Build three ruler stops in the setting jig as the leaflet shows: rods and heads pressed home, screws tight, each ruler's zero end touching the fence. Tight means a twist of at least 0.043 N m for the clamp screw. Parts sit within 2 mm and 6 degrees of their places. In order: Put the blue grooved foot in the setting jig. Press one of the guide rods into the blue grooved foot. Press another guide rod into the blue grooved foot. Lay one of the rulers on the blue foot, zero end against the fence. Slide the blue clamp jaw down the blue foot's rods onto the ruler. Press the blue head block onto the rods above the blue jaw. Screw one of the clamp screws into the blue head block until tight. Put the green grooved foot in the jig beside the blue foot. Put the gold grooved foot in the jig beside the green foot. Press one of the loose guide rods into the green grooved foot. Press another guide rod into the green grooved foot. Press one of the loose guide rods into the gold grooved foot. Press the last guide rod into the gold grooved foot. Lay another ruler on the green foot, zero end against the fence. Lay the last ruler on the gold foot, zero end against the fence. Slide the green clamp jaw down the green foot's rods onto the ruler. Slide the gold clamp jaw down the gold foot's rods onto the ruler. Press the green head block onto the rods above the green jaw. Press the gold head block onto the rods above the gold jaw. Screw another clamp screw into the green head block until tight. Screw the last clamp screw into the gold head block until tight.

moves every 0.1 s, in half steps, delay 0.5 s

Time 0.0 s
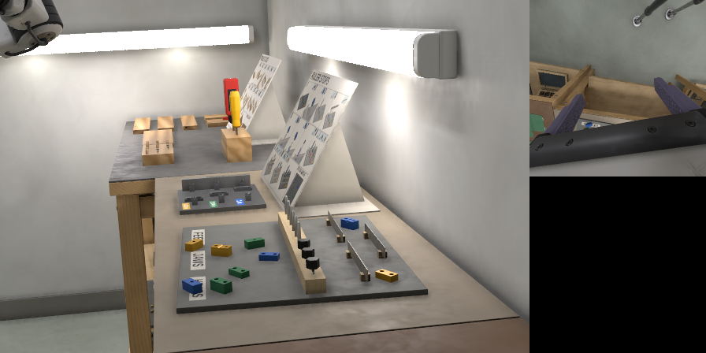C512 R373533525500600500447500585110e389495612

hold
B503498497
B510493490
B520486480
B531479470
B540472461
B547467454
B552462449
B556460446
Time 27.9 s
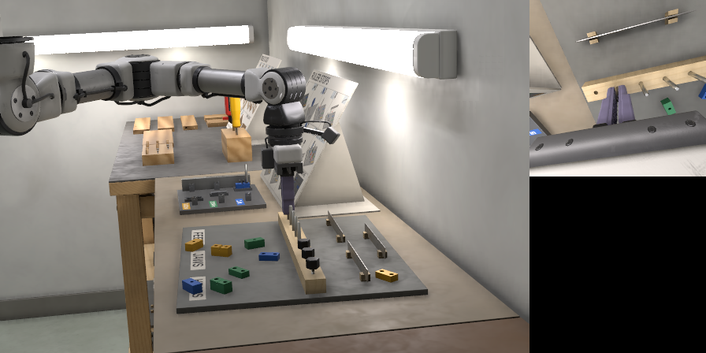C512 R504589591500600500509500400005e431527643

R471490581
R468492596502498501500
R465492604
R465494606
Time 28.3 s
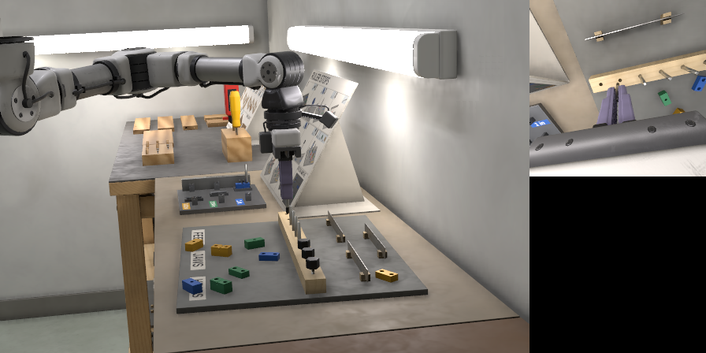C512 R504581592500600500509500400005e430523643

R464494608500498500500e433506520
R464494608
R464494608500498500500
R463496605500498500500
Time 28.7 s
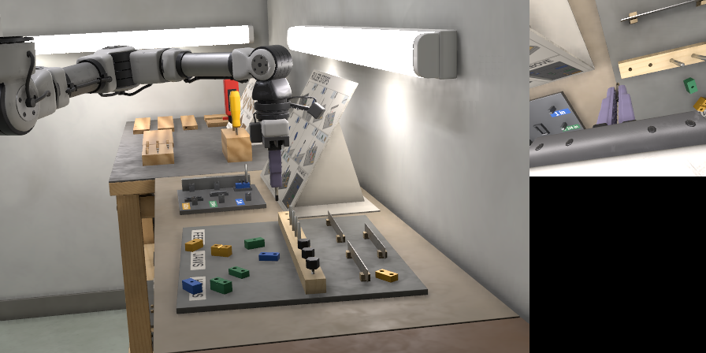C512 R498579609499600500510500401005e420522648

R463496605
R463496605502498501500
R464498608502496501500
R465504606
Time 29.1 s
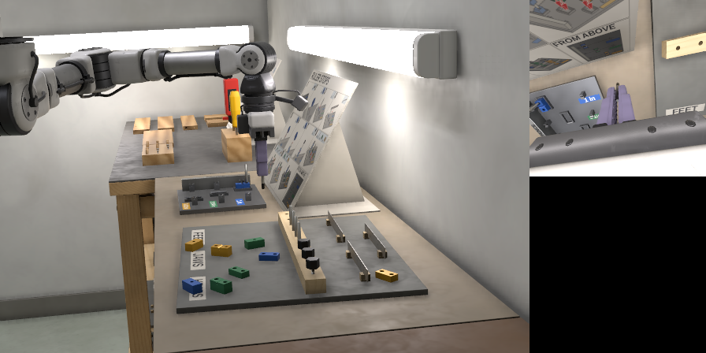C512 R491578631499600500511500401005e406522653

R466512602
R469518592
R477526568500498500500
R486530542
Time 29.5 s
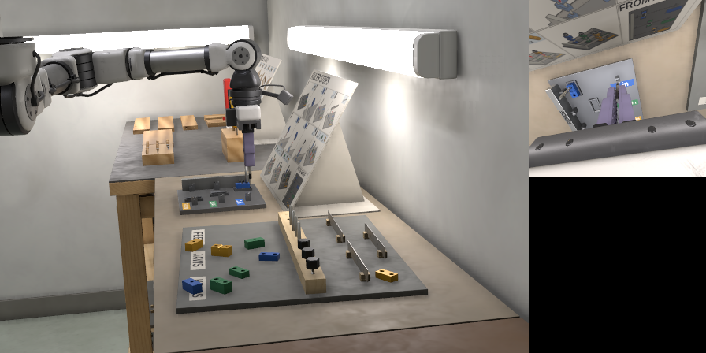C512 R484577652499600500512500401005e396522655

R494522518
hold
hold
hold
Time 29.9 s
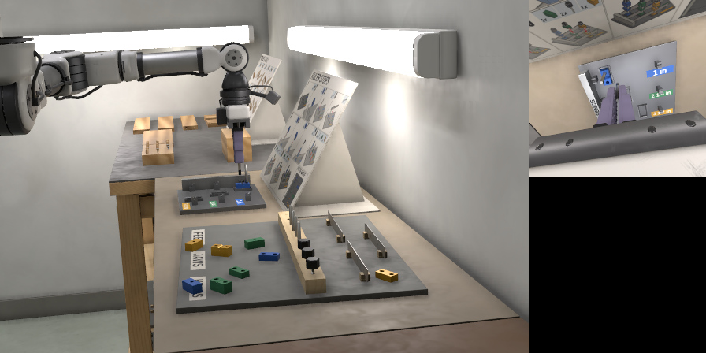C512 R478580672499600499514500401005e390523655

R502500501
hold
hold
R500506500501500498500
R501510498
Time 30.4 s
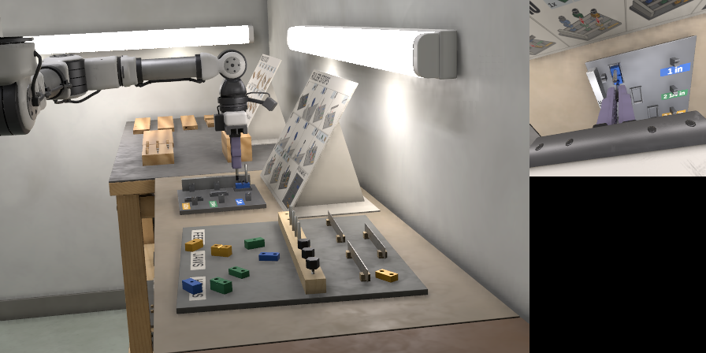C512 R477583676499600499514500401005e389525655

R500514500
R500512500
R500512500
R500512500
R500510500
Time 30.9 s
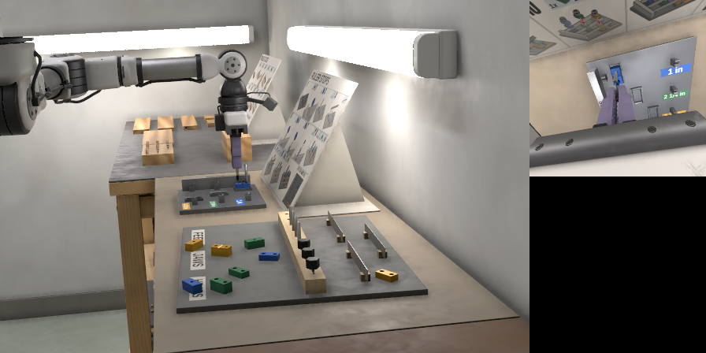C512 R477584676499600500514500401005e389525655

hold
hold
R500506500
R500514500
